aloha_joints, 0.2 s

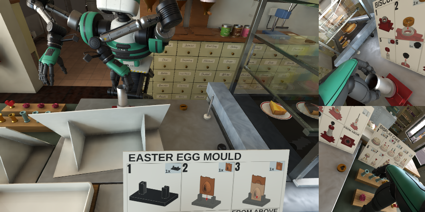R joints -3 119 23 136 78 -55 68, 457 -219 176, 0 0 -100, 100 0 0, 96, tips 15 -12 123, 21 106 124, 4 106 125, -13 107 122, -28 104 102. L joints 139 17 -121 103 106 -102 154, 469 108 167, 0 1 -100, -11 -99 -1, 39, tips 15 -19 125, 24 -74 126, 6 -73 126, -10 -41 66, -21 -39 59. Torso joints 179. Base. Camera 1132 378 607, -79 -11 -60, -17 98 5
[2.422, 0.304, -2.106, 1.792, 1.854, -1.780, 2.693, 0.41, 0.015, -0.019, 0.125, 0.024, -0.074, 0.126, 0.006, -0.073, 0.126, -0.010, -0.041, 0.066, -0.021, -0.039, 0.059, -0.058, 2.080, 0.404, 2.372, 1.366, -0.957, 1.193, 1.00, 0.015, -0.012, 0.123, 0.021, 0.106, 0.124, 0.004, 0.106, 0.125, -0.013, 0.107, 0.122, -0.028, 0.104, 0.102, 0.179, 0.000, 0.000, 0.000]

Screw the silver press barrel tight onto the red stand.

[2.443, 0.357, -2.095, 1.897, 1.737, -1.719, 2.544, 0.24, 0.016, -0.041, 0.119, 0.022, -0.064, 0.123, 0.006, -0.065, 0.122, -0.010, -0.041, 0.063, -0.020, -0.039, 0.056, -0.059, 2.081, 0.404, 2.372, 1.366, -0.957, 1.195, 1.00, 0.015, -0.012, 0.123, 0.021, 0.106, 0.124, 0.004, 0.106, 0.125, -0.013, 0.107, 0.122, -0.028, 0.104, 0.102, 0.179, 0.000, 0.000, 0.000]
